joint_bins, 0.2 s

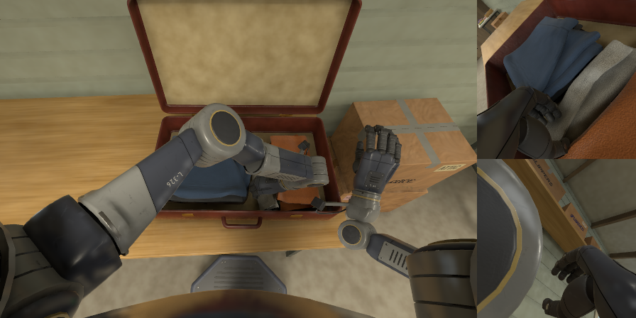R joints -81 -55 30 103 80 83 -46, 429 -315 1100, 96 -24 -18, 17 -4 98, 39, tips 15 20 125, 21 74 126, 4 74 126, -13 75 121, -28 77 109. L joints -37 71 -126 40 90 -83 161, 394 -93 846, 0 -7 -100, -23 -97 7, 34, tips 15 -22 124, 21 -71 125, 4 -72 125, -13 -72 121, -28 -74 109. Torso joints 716. Base. Head 1 60. Camera 99 -1 1560, 50 1 -87, 2 -100 0

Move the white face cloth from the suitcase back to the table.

128 128 128 128 128 128 128 104 128 128 128 128 128 128 128 128 128 128 128 128 128 128 128 128 127 128 127 128 128 128 92 128 128 128 128 128 128 128 128 128 128 128 128 128 128 128 128 128 128 128 128 128
